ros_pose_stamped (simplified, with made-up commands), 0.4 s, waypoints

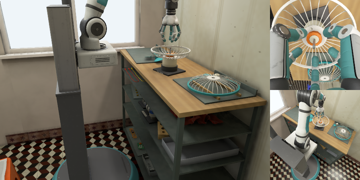R 551 117 1106, -1 0 -100, 61 -79 -1, 61, tips 0 -38 146, 37 -12 147, 23 31 146, -22 32 146, -36 -12 146. Base. Camera -49 -1188 1359, 25 88 -40, 96 -27 0
pose: {position: {x: 0.5506, y: 0.1166, z: 1.1057}, orientation: {x: -0.946, y: -0.325, z: 0.002, w: 0.003}}
gripper: {position: 0.0613}
thumb: {thumb_x: 0.0000, thumb_y: -0.0383, thumb_z: 0.1464}
index: {index_x: 0.0373, index_y: -0.0123, index_z: 0.1467}
middle: {middle_x: 0.0233, middle_y: 0.0313, middle_z: 0.1463}
ring: {ring_x: -0.0221, ring_y: 0.0316, ring_z: 0.1460}
little: {little_x: -0.0364, little_y: -0.0116, little_z: 0.1460}
base: {forward: 0.0000, left: 0.0000, turn_left: 0.000}

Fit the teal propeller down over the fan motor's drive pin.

pose: {position: {x: 0.5631, y: 0.2586, z: 1.0924}, orientation: {x: -0.848, y: -0.531, z: 0.001, w: 0.000}}
gripper: {position: 0.0615}
thumb: {thumb_x: 0.0000, thumb_y: -0.0383, thumb_z: 0.1465}
index: {index_x: 0.0371, index_y: -0.0124, index_z: 0.1467}
middle: {middle_x: 0.0233, middle_y: 0.0316, middle_z: 0.1462}
ring: {ring_x: -0.0214, ring_y: 0.0321, ring_z: 0.1462}
little: {little_x: -0.0364, little_y: -0.0110, little_z: 0.1461}
base: {forward: 0.0000, left: 0.0002, turn_left: 0.000}
